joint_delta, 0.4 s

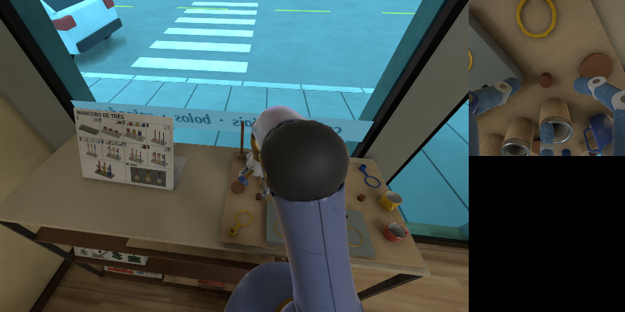R joints -47 23 -35 110 15 52 -19, 460 127 107, 0 -2 -100, 92 40 -1, 71, tips 0 -43 146, 38 22 146, -37 22 146. Torso joints 573. Base. Camera 20 161 699, 69 9 -72, 12 -99 0

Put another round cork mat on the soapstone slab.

R495617530370564523526501t500499500i500500500m500500500 B500500500
